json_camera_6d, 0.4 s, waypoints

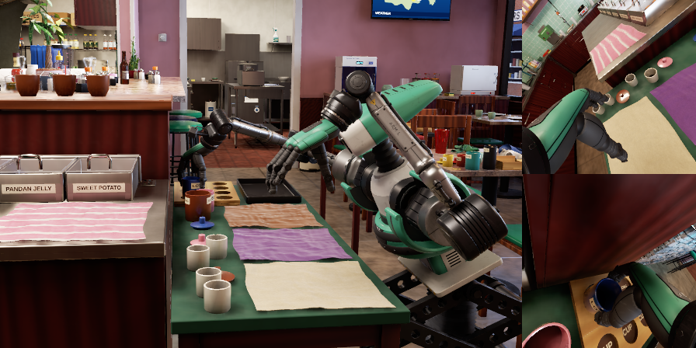R -212 28 1859, -1 99 16, -79 -11 61, 61, tips 15 7 124, 23 83 125, 6 81 126, -10 43 56, -22 41 51. L 80 24 1182, -2 98 18, 99 0 14, 96, tips 15 12 123, 21 -106 124, 4 -106 125, -13 -107 122, -28 -104 102. Base. Camera 432, 2 -98 -18
{"right": {"position": [-0.212, 0.028, 1.859], "rotation": [-0.616, 0.119, -0.779, -0.788, -0.111, 0.606], "gripper": 0.061, "thumb": [0.015, 0.007, 0.124], "index": [0.023, 0.083, 0.125], "middle": [0.006, 0.081, 0.126], "ring": [-0.010, 0.043, 0.056], "little": [-0.022, 0.041, 0.051]}, "left": {"position": [0.080, 0.024, 1.182], "rotation": [-0.135, -0.184, 0.974, 0.991, -0.005, 0.136], "gripper": 0.096, "thumb": [0.015, 0.012, 0.123], "index": [0.021, -0.106, 0.124], "middle": [0.004, -0.106, 0.125], "ring": [-0.013, -0.107, 0.122], "little": [-0.028, -0.104, 0.102]}, "base": [0.000, 0.000, 0.000]}

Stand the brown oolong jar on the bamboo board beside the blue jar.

{"right": {"position": [-0.212, 0.028, 1.859], "rotation": [-0.616, 0.119, -0.779, -0.788, -0.110, 0.606], "gripper": 0.076, "thumb": [0.015, 0.002, 0.125], "index": [0.023, 0.091, 0.125], "middle": [0.006, 0.091, 0.126], "ring": [-0.010, 0.041, 0.063], "little": [-0.022, 0.040, 0.056]}, "left": {"position": [0.080, 0.024, 1.182], "rotation": [-0.135, -0.184, 0.974, 0.991, -0.005, 0.136], "gripper": 0.096, "thumb": [0.015, 0.012, 0.123], "index": [0.021, -0.106, 0.124], "middle": [0.004, -0.106, 0.125], "ring": [-0.013, -0.107, 0.122], "little": [-0.028, -0.104, 0.102]}, "base": [0.000, 0.000, 0.000]}
